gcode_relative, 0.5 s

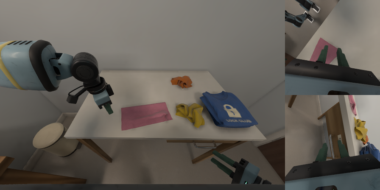R 301 -337 776, 74 50 -45, 50 3 87, 34. L 460 153 938, -1 -9 -100, 86 50 -5, 30. Base. Head 0 46. Camera 202 0 1293, 70 0 -72, 0 -100 0

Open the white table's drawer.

T1 G91 G1 X-0.4 Y0.3 Z-8.5 A0.9 B-2.1 C-0.7 S34.0
